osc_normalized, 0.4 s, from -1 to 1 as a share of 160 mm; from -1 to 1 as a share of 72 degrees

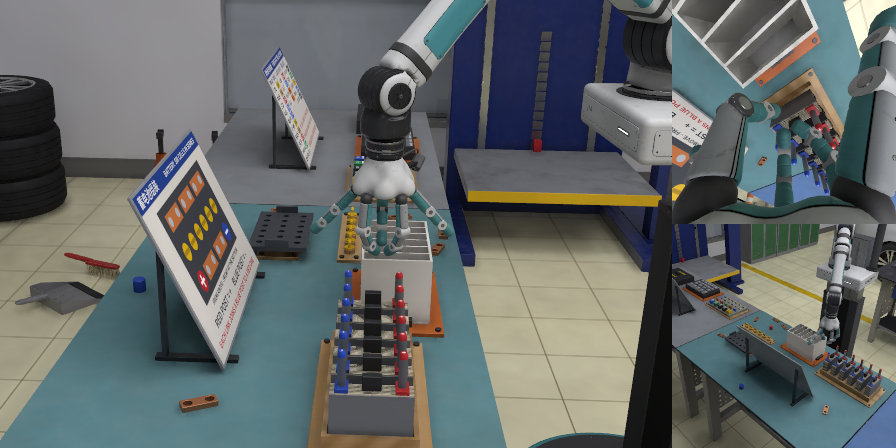R 596 267 179, 0 -1 -100, 8 100 -1, 23, tips 0 -21 144, 111 -36 131, 11 15 144, -11 15 144, -111 -36 131. Base. Camera 729 1550 684, -4 -94 -34, -100 4 1

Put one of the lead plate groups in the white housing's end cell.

[0.091, 0.312, -0.175, 0.000, 0.000, 0.000, 0.82, 0.000, 0.048, -0.021, -0.065, 0.017, 0.058, -0.028, -0.043, -0.021, 0.028, -0.043, -0.021, 0.065, 0.017, 0.058, 0.000, 0.000, 0.000]
